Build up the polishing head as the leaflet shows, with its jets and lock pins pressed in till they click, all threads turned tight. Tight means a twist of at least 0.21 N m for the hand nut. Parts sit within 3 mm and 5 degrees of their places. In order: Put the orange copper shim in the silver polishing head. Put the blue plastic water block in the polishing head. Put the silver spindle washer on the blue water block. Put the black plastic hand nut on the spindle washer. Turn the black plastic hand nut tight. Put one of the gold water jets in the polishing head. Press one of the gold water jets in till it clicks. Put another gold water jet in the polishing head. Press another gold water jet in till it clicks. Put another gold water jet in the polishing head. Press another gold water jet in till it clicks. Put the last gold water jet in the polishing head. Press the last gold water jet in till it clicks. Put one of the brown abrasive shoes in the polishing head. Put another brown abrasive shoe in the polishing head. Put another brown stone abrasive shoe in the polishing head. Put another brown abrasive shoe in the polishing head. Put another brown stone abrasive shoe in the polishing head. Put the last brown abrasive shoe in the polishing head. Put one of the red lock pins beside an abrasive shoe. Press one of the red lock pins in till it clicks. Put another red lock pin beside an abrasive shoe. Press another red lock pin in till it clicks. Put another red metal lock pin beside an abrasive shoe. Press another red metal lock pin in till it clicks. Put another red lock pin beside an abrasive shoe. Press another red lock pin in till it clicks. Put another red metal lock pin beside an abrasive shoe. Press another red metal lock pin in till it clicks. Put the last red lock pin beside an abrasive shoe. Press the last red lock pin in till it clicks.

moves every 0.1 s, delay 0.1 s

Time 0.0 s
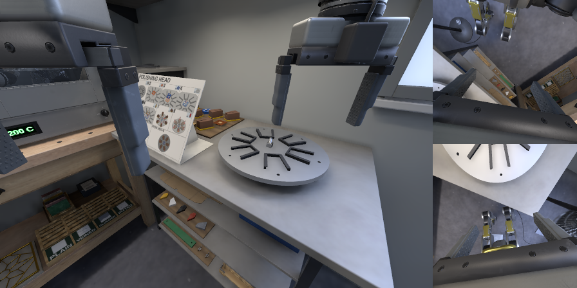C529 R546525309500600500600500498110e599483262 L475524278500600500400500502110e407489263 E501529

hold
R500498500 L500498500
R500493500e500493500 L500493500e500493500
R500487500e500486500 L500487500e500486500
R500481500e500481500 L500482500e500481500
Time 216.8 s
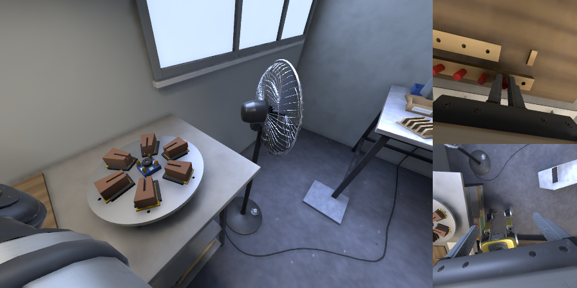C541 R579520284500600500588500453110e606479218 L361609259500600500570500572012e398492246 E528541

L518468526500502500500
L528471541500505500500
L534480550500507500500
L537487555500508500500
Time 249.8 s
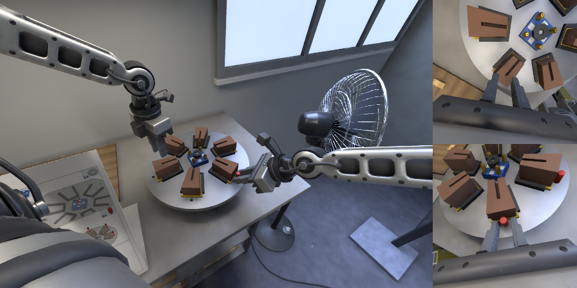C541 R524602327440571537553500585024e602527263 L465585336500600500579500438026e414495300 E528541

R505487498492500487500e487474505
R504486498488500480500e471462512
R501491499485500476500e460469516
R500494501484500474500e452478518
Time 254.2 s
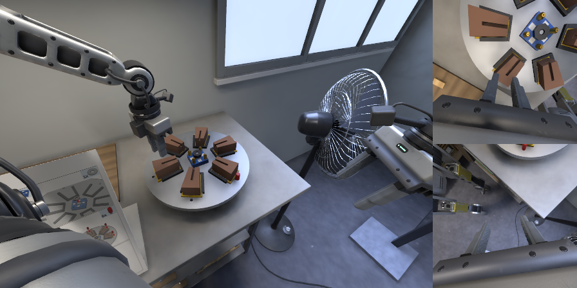C541 R574573295466594504512500599060e624510228 L464585336500600500580500440026e413495299 E528541

L460504489500479500500
L445506485500471500500e480492462
L439508482500466500500e488483459
L436507481500463501500e495480461
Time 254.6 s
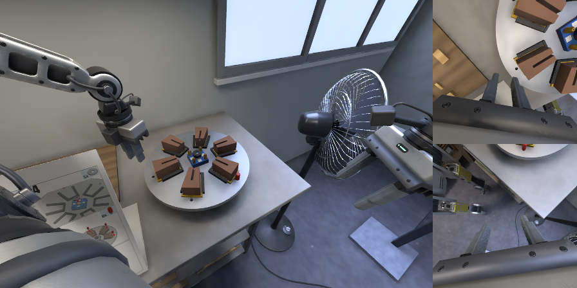C541 R575573295466594504512500599060e624510228 L441588330501600500597499478026e404492283 E528541

L436507480500461501500e499482466
L435507479500461501500
L436507477499466501500
L437507475499471501500
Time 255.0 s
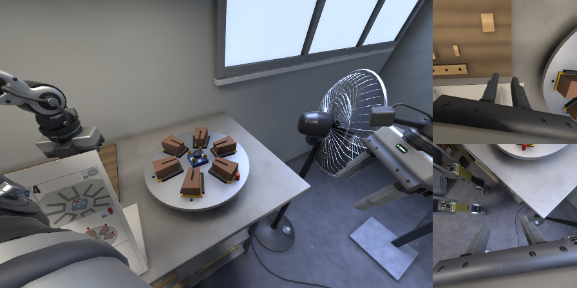C541 R574573295466594504512500599060e624510228 L413592321501600500594499533026e403486270 E528541

L438507472500473501500
L439507469500473501500
L441507467500472501500
L443507465499469501500
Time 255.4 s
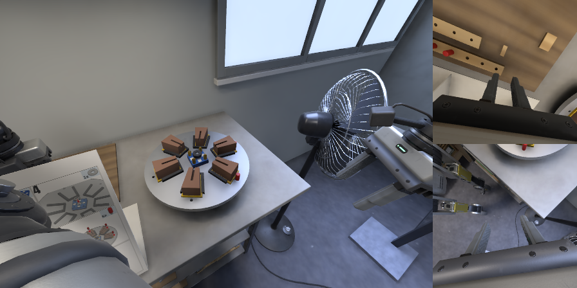C541 R574573295466594504512500599060e624510228 L390594309501600500576499565026e402487262 E528541

L444509464499465500500
L447511465500465500500
L460516472500476501500e489516492
L474519482499488501500
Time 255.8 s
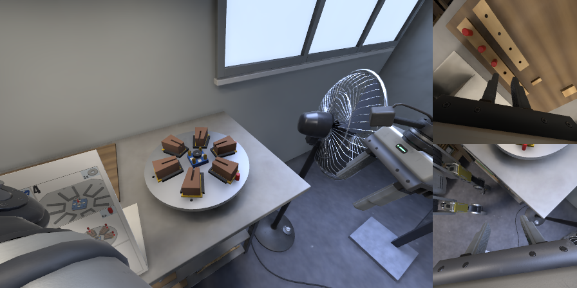C541 R575573295466594504512500599060e624510228 L365600293501600501533499594026e397493255 E528541

L487514492
L496505498
L500501500500500501500
hold
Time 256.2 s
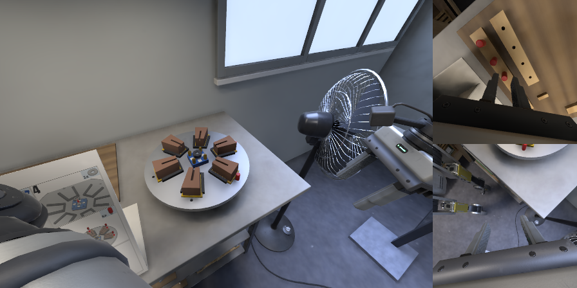C541 R574573295466594504512500599060e624510228 L362604290500600500530500596026e395496255 E528541

hold
L500507500
L500515500
L500518500
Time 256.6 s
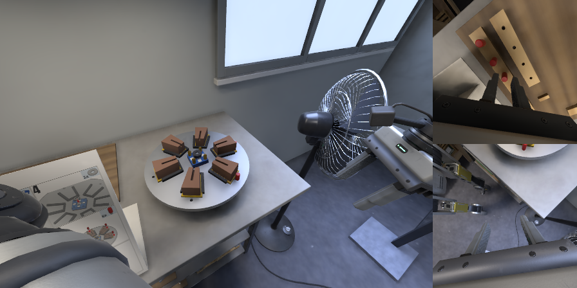C541 R574573295466594504512500599060e624510228 L362606290500600500529500596026e395496256 E528541

L500515500
L500508500
L500503500
hold
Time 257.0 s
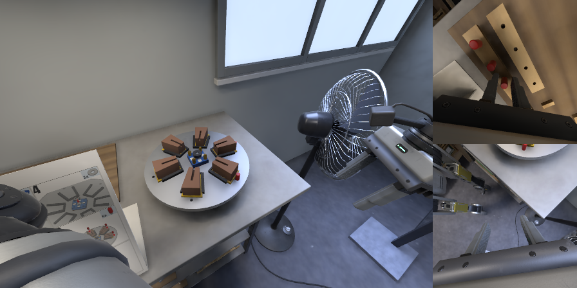C541 R574573295466594504512500599060e624510228 L362611290500600500530500596026e393500258 E528541

hold
L500499500500500500474
hold
hold
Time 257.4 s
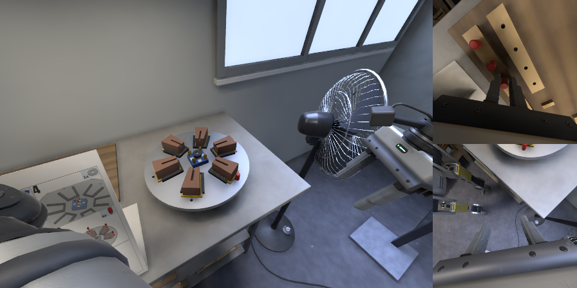C541 R574573295466594504512500599060e624510228 L362611290500600500529500596013e393500258 E528541

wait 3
L500498500
L500488500
L503477502
L517470515500498500500
